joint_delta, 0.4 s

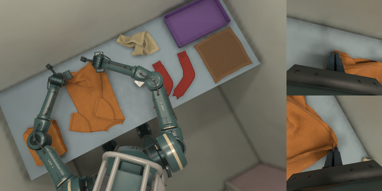R joints 85 15 -97 60 77 -67 -19, 642 -94 852, 31 1 -95, 88 -39 29, 3. L joints 81 17 -94 55 71 -63 44, 668 134 832, 37 1 -93, 0 -100 -1, 4. Torso joints 357. Base. Camera 207 -154 2061, 12 -6 -99, -45 -89 0

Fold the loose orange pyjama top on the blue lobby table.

R494494502473499513464501 L501497503490503500490501 B500500500
